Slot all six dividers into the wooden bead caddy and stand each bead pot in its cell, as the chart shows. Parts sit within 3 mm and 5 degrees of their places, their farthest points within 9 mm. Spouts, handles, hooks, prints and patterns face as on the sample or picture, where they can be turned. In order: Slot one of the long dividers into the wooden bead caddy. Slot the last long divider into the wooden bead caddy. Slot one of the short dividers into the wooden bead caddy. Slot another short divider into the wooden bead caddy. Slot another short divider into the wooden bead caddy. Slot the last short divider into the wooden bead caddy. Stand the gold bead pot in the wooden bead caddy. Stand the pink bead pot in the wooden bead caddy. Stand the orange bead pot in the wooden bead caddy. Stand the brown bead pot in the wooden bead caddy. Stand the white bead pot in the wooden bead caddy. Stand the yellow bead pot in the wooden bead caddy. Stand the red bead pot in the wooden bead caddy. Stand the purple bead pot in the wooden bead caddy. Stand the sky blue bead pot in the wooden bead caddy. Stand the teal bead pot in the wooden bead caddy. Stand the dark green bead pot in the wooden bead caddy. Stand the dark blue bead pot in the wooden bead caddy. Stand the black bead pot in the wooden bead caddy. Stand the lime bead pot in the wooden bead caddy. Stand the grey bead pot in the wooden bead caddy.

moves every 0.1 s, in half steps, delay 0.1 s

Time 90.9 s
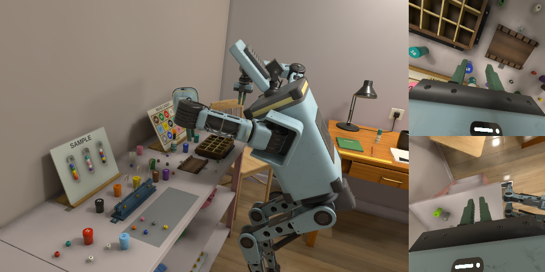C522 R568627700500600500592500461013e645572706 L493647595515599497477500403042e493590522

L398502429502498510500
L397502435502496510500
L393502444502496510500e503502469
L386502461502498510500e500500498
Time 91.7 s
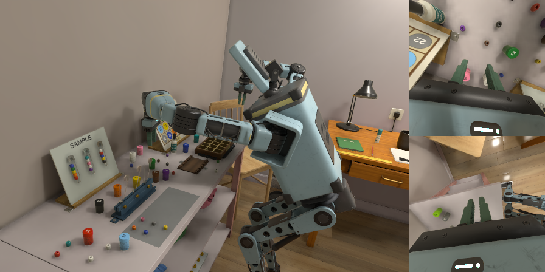C522 R568627700500600500592500461013e645573706 L447648578503600500480501402042e492593514

L432512540501500506500
L451514531
L469518522501500504500
L484516513
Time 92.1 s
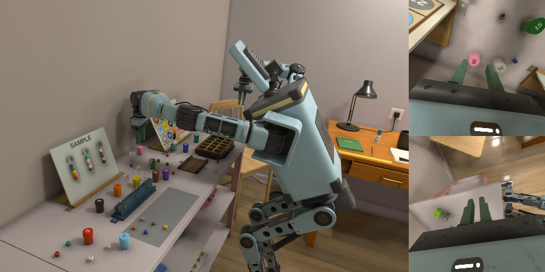C522 R568627700500600500592500461013e645573706 L434651584501600500481500402042e493598534

hold
hold
L500500502500500500500
L500500502
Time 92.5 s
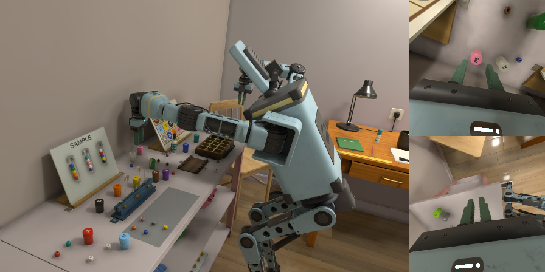C522 R568627700500600500592500461013e645573706 L433653585500600500481500402042e494599539

hold
hold
L504510499500498500500
L506522501500496500500
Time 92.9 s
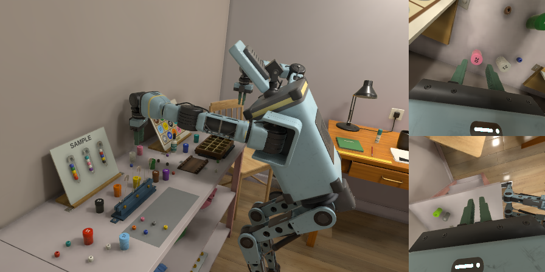C522 R568627700500600500592500461013e645573706 L433653586500600500481500402042e494600539

L504532499
L502536500
L502530500
L500518500
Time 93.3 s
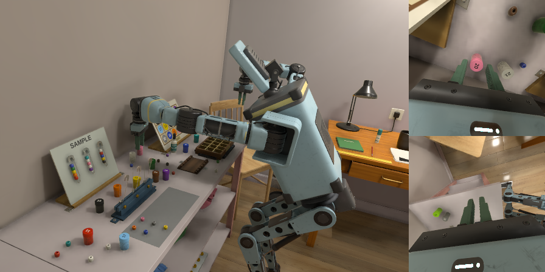C522 R568627700500600500592500461013e645573706 L434660586500600500483500401042e494602537

L500508500
hold
hold
L500500500500500500483
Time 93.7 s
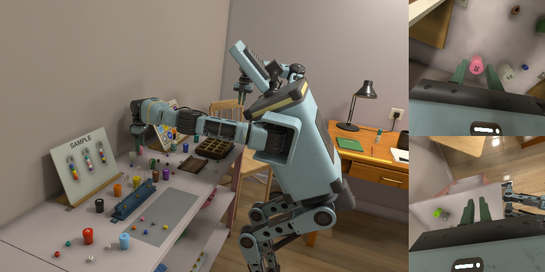C522 R568627700500600500592500461013e645573706 L434661586500600500483500401042e494603537

hold
hold
hold
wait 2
L500482500500500500504
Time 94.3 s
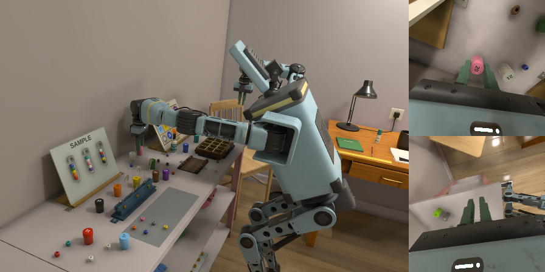C522 R568627700500600500592500461013e645573706 L434661586500600500483500401029e494603537

L502462500500502500500
L511436494500512500500
L522424484500520500500
L538440471500524500500
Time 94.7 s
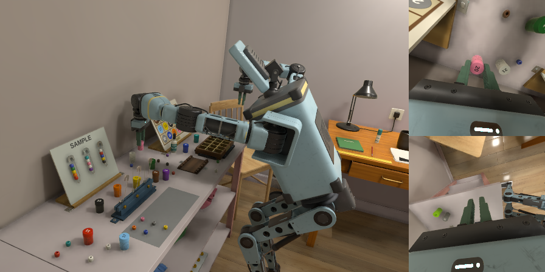C522 R568627700500600500592500461013e645573706 L435652585500600500477500403028e493599535

L554466462500524498500e492466408
L562482459500524498500
L575490464500530498500
L594498471500536498500
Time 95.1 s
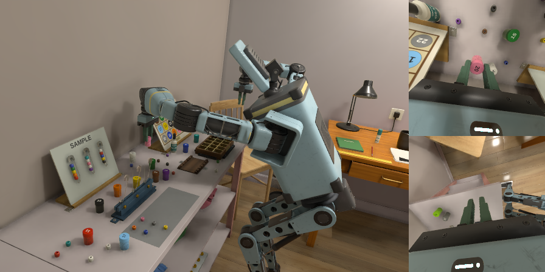C522 R568627700500600500592500461013e645572706 L446644577499600500460500408028e492592517

L606502491500542498500
L612504515500546498500
L611504539500550498500e501492504
L607502556500552498500e499490527
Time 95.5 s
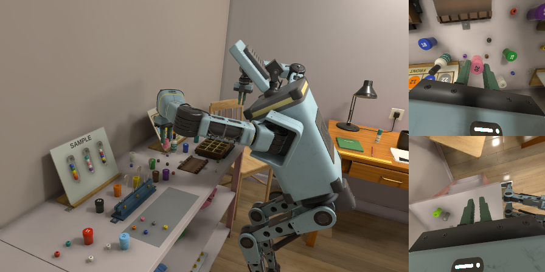C522 R568627700500600500592500461013e645572706 L469644577499600500433500426028e493591504

L603502565500552498500e497492541
L601502567500552498500e497494553
L599500568502552498500
L599502568502552500500
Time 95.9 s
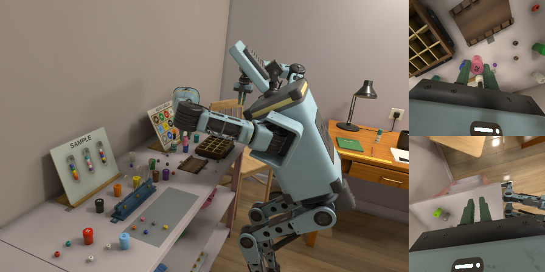C522 R568627700500600500592500461013e645573706 L491645591500600500410500457028e493589512

L598500570500550500500
L597502568500548500500
L597502568500546498500e515492585
L599502568500544498500
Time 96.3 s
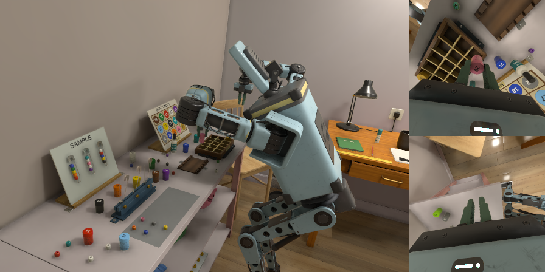C522 R568627700500600500592500461013e645573706 L512645605500600500400500492028e494589528

L597502568502540500500
L595506567502536500500
L583508558502530500500
L570512549500522500500
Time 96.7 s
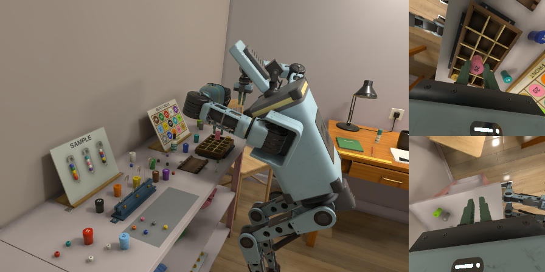C522 R568627700500600500592500461013e645572706 L530646618500600500402500518028e499588548

L551514534500512500500
L532514521
L514512510
L505506503
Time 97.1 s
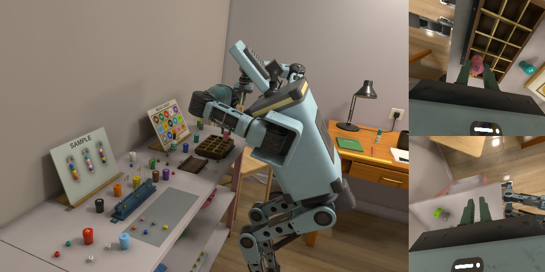C522 R568627700500600500592500461013e645572706 L542649626500600500404500529028e504590559

hold
hold
L500510500e500500500
L502524498e500504502
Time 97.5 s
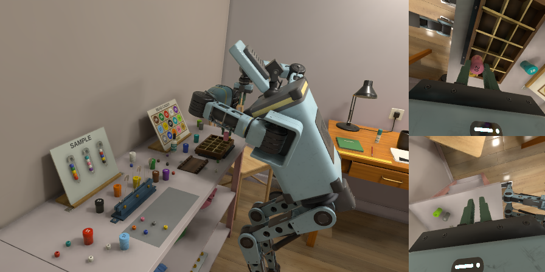C522 R568627700500600500592500461013e645573706 L542649627500600500404500529028e505591559

L502534498
L500538498
L500532500
L502524500
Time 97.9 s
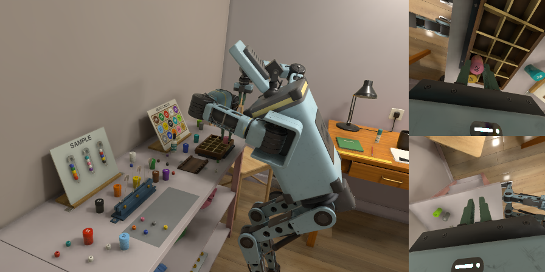C522 R568627700500600500592500461013e645573706 L542657626500600500404500529028e504593560

L500514500
L500508500500500500514
L500504500
hold
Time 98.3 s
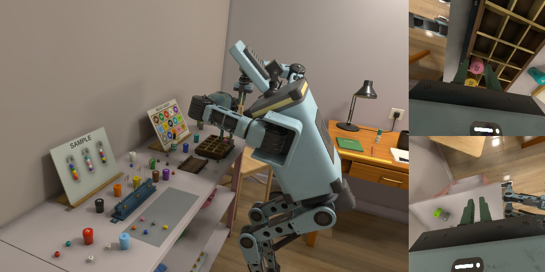C522 R568627700500600500592500461013e645573706 L543660626500600500404500529042e504595560

hold
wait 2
L498482500
L493462497500496500500
L474448478500482500500
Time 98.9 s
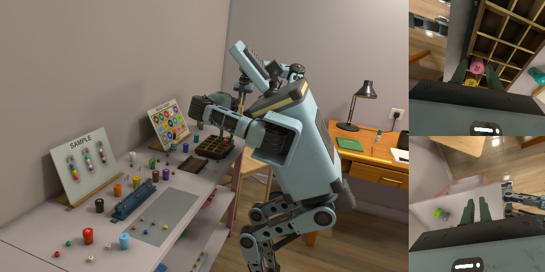C522 R568627700500600500592500461013e645573706 L543658626500600500404500529042e504595560

L450448456500470500500
L426462436500458500500
L411478424500450500500e464478401
L408490419498446498500
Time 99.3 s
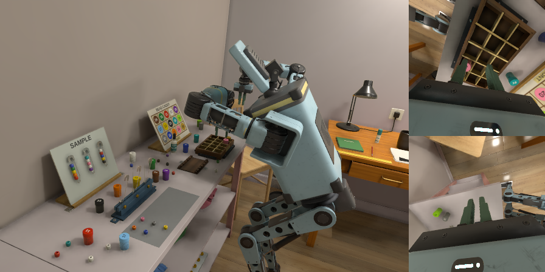C522 R568627700500600500592500461013e645573706 L533648618500600500400500509042e499589548

L408496419498442500500
L408502419498438500500
L409502421500436500500
L411502420500436500500e495500405
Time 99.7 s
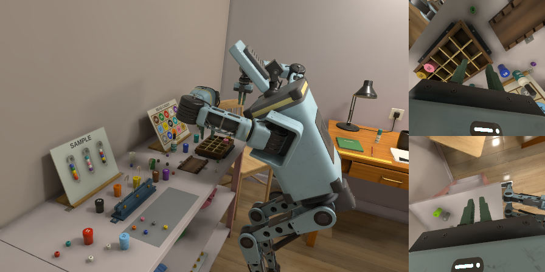C522 R568627700500600500592500461013e645573706 L513647601500600500406500466042e493588526

L411502422500434500500e501500414
L412502424498432500500e506500418
L413504422498432500500
L419502419498432500500
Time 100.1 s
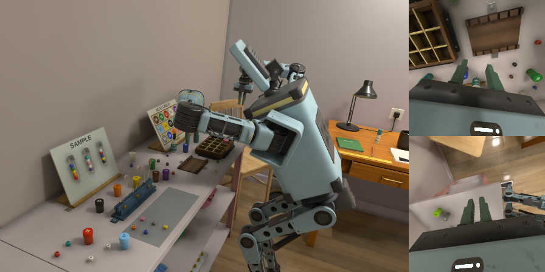C522 R568627700500600500592500461013e645572706 L494648584501600500433501425042e493588506

L420500417500430502500
L424502412500430502500e518504432
L425502410498430500500e521500435
L429500409498432500500
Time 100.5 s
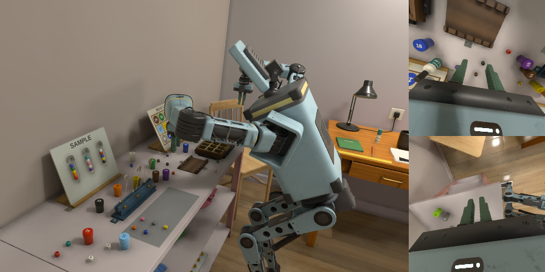C522 R568627700500600500592500461013e645573706 L477648565500600501479501402042e496590491

L433502406500432500500
L434502402500432500500
L436502400498434502500
L436502400498436502500e521506460
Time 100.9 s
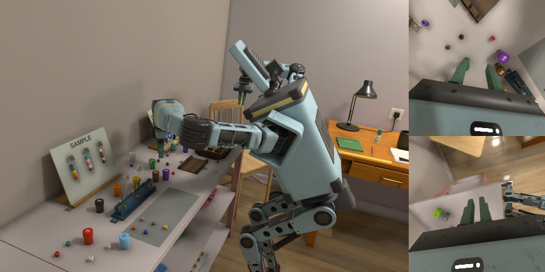C522 R568627700500600500592500461013e645572706 L462648545501600501530501405042e501592478

L436502400500438500500e519500468
L433500398500440500500
L435502396498444500500
L435504396498448500500
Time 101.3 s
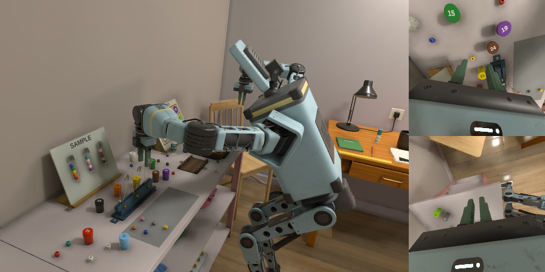C522 R568627700500600500592500461013e645572706 L448649523500600501570500428042e505593471

L438506399498454502500
L444510412498464502500
L455512429500476500500
L467514453500488500500
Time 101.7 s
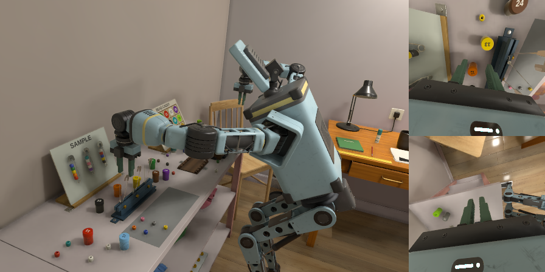C522 R568627700500600500592500461013e645572706 L435650502500600500590500456042e506596470

L481516473
L492512487
hold
hold
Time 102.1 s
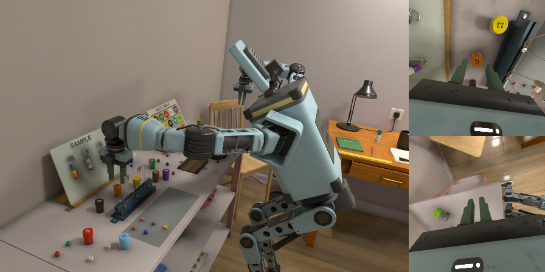C522 R568627700500600500592500461013e645572706 L431653495500600501592500461042e504597472

hold
L500520502500502500500
L500538502
L500542500500502500500
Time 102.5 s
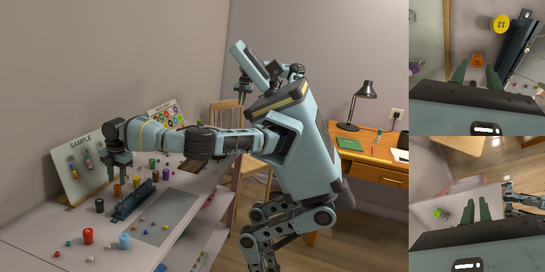C522 R568627700500600500592500461013e645572706 L431656495500600500592500461042e504598472

L498532500e496504503
L500518500
hold
L500500500
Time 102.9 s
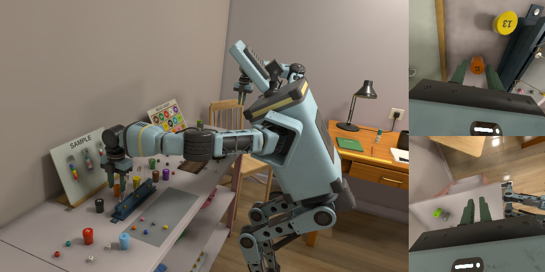C522 R568627700500600500592500461013e645572706 L430661495500600500592500460042e504599472

L500500500500500500483
hold
hold
hold
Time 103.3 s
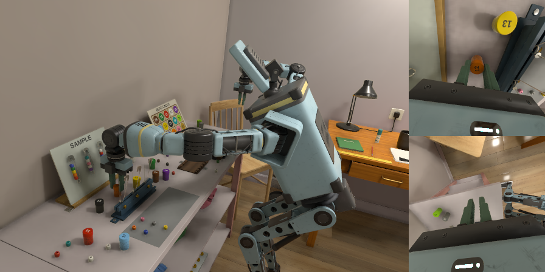C522 R568627700500600500592500461013e645572706 L430661495500600500592500460029e504600472

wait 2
L500482500500500500504
L501462504
L512438520500502500500
L525428540500504500500
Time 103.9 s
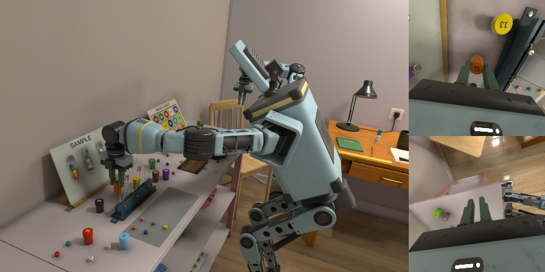C522 R568627700500600500592500461013e645572706 L431656495500600500592500460028e504598472

L544438567500504500500
L559458591500504500500
L567478602500506500500
L569490606500506498500e497486509
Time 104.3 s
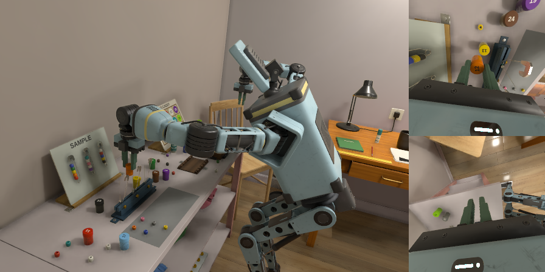C522 R568627700500600500592500461013e645572706 L441644511499600500590501457028e506594470

L570498608502508498500e489484520
L570502608502508498500e488484524
L570504608502508500500
L570502608500508500500
